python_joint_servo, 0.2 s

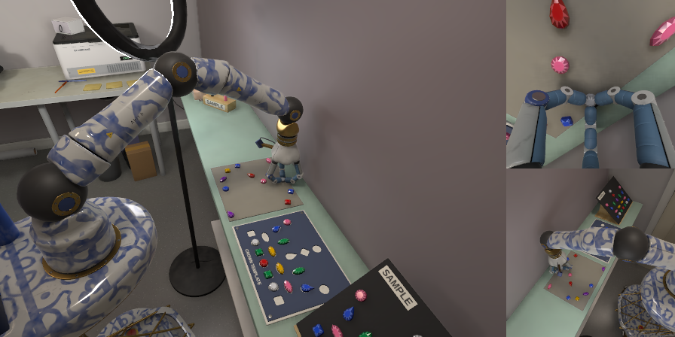R joints -7 58 -29 69 28 60 -13, 636 -86 844, -1 0 -100, 98 -19 -1, 15, tips 0 -16 132, 13 8 132, -13 7 132. Torso joints 523. Base. Camera 43 -568 1467, 55 58 -60, 73 -68 1
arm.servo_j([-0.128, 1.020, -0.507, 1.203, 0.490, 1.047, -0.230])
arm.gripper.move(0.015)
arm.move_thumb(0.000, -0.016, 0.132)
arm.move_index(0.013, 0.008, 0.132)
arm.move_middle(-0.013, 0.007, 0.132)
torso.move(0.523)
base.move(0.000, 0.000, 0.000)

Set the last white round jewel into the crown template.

arm.servo_j([-0.129, 1.013, -0.508, 1.203, 0.487, 1.055, -0.228])
arm.gripper.move(0.000)
arm.move_thumb(0.000, -0.013, 0.130)
arm.move_index(0.010, 0.006, 0.130)
arm.move_middle(-0.009, 0.005, 0.130)
